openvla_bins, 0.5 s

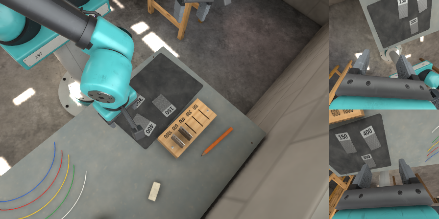R -124 8 546, -8 35 93, -69 66 -30, 68. L 75 -284 581, -17 56 81, -92 21 -34, 68. Camera 680, 7 -35 -94

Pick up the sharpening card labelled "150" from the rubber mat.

184 105 197 129 130 132 184 156 152 125 90 145 187 184
